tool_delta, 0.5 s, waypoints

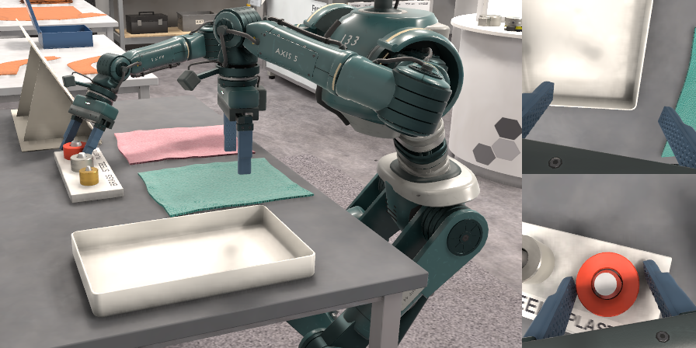R -413 480 1470, -38 83 -42, -75 -2 66, 70. L -35 356 1075, 0 100 0, -23 0 97, 110. Base. Camera 1316, 0 34 94, 100 -1 0

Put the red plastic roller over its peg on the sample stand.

R515500475500499503503 L501532501498500512487
